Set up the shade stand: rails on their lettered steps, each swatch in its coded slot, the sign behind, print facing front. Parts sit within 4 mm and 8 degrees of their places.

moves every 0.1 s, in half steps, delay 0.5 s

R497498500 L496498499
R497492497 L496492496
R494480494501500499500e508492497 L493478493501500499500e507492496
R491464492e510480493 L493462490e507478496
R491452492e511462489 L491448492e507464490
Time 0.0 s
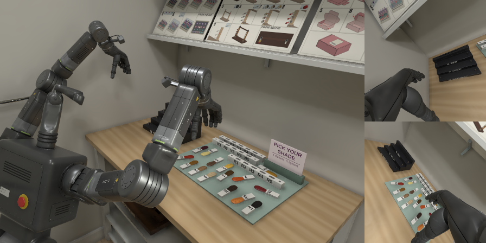C523 R517590446500600500547500588096t515488623i521606624m504606625r487607622l472604602e476597381 L428571557500600500453500412096t515512623i521394624m504394625r487393622l472396602e359575524

R493444493501500499500e505448489 L493444493501500499500e514454477
R497438497e503440494 L496438496e523450456
R499442501e500442494 L497446500e521450456
R499452501e500446492 L497454500e516452460
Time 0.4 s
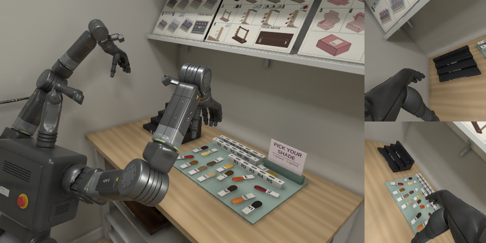C523 R517588446500600500547500588096t515488623i521606624m504606625r487607622l472604602e476596381 L428568557500600500453500412096t515512623i521394624m504394625r487393622l472396602e360575523

R497458500e500454489 L497460503e508456472
R497456500e500452489 L497454500e512450462
R497454500e501450490 L496454499e518448447
R497454500e500448492 L499454499e519444440
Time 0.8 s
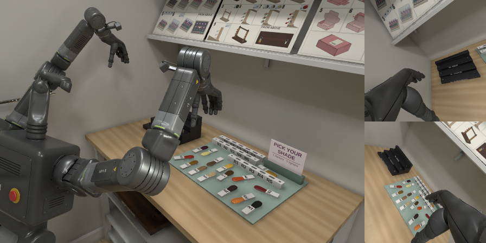C523 R516577445501600501547499588096t515488623i521606624m504606625r487607622l472604602e477587378 L427556555501600501453501412096t515512623i521394624m504394625r487393622l472396602e362566519

R497454500e500448492 L500456500e509448459
R499450501e498444493 L493440493503500500500e498444470
R499450504e497442494 L486426483504500499500e490440473
R497452503500500500500e497444494 L480416472504500499500e487436468
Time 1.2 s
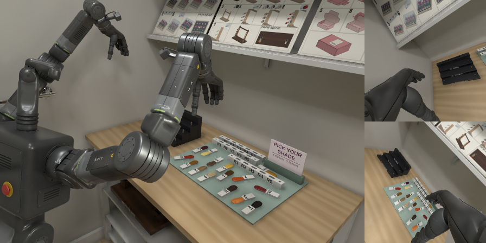C523 R516568445501600501547499588096t515488623i521606624m504606625r487607622l472604602e476576377 L427547556501600501453501412096t515512623i521394624m504394625r487393622l472396602e364556511

R499454501e499446496 L480412466506500497500e485436469
R500456503500500500500e501450496 L483418469506500497500e487438470
R500466503e503458494 L486436478e493446476
R499480504499500501500e504476499 L490462487e497468486
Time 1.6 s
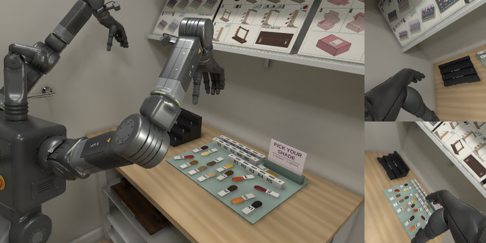C523 R516559445500600501547499588096t515488623i521606624m504606625r487607622l472604602e476565375 L427537555502600502453503412096t515512623i521394624m504394625r487393622l472396602e366545503

R500494506 L494484494500500500500
hold
L496500501
hold
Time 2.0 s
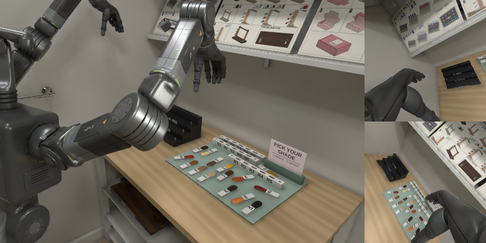C523 R516550445500600501547499588096t515488623i521606624m504606625r487607622l472604602e476553374 L423521549504600507453508412096t515512623i521394624m504394625r487393622l472396602e363531497

hold
L504504490501506499500e492512537
L518512481501512499500e485522558
L528524474500520500500e485526561
